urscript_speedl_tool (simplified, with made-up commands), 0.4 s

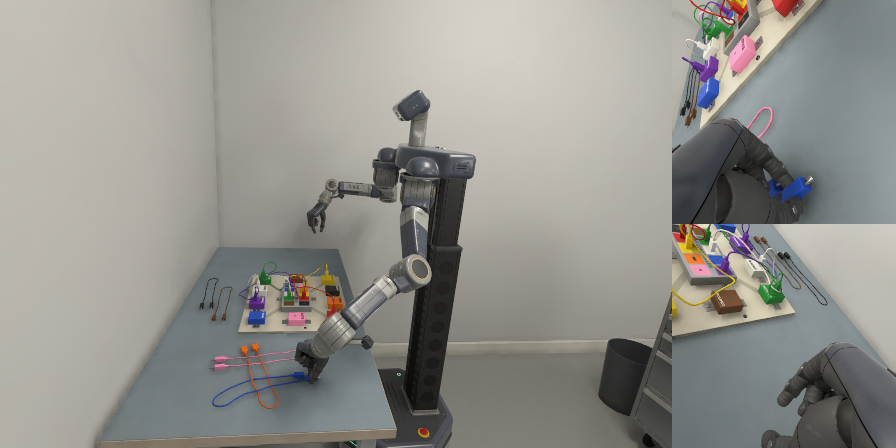R -62 520 1715, 9 99 -10, -75 0 -67, 13, tips 15 27 124, 15 67 125, 6 44 74, -10 40 66, -21 39 60. L -31 669 834, -20 98 -5, 26 0 -96, 1, tips 15 -35 124, 16 -59 126, 6 -43 73, -10 -40 65, -22 -39 59. Base. Camera 1485, 1 27 96, 100 -5 0

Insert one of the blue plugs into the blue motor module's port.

right: speedl(in_tool([0.001, 0.001, 0.000, 0.00, 0.00, 0.00]), a=5)
right: rq_move(220)
right: set_thumb([0.000, 0.000, 0.000])
right: set_index([0.000, 0.000, 0.000])
right: set_middle([0.000, 0.000, 0.000])
right: set_ring([0.000, 0.000, 0.000])
right: set_little([0.000, 0.000, 0.000])
left: speedl(in_tool([-0.031, 0.008, -0.079, 0.00, 0.00, -0.06]), a=5)
left: rq_move(255)
left: set_thumb([0.000, -0.003, 0.000])
left: set_index([-0.001, -0.001, 0.001])
left: set_middle([0.000, -0.001, -0.006])
left: set_ring([0.000, 0.000, -0.006])
left: set_little([0.001, 0.000, -0.006])
set_base([0.000, 0.000, 0.000])
